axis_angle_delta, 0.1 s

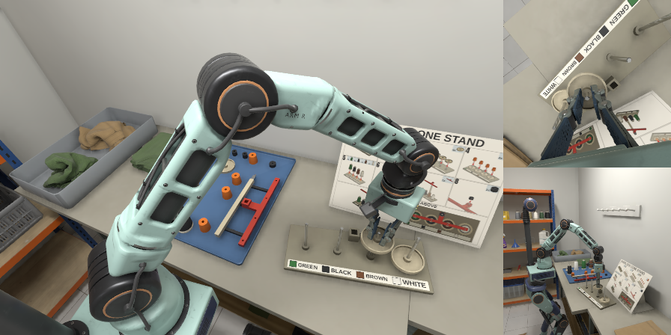R 349 -449 125, 1 0 -100, 44 90 0, 19. Base. Camera -94 -318 757, 67 29 -68, 29 -95 -11

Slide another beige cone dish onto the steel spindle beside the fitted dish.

position: 0.0 0.0 -3.9; rotation: -0.77 -0.58 0.26 0.1; gripper: 0.0
base: 0.0 0.0 0.0
